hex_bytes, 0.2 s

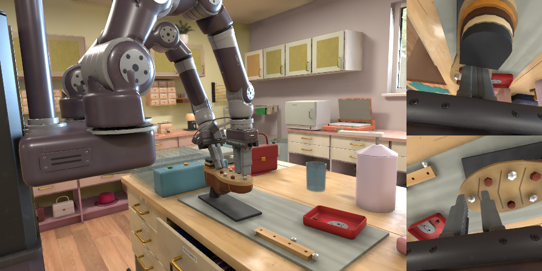R 107 219 801, 1 100 0, -47 0 88, 23. L 45 233 918, 24 86 -45, 88 0 47, 2. Base. Camera 1178, -1 14 99, 100 5 0

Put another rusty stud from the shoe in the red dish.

8908C97B9800800800C0E800800800800800800EF1800800800
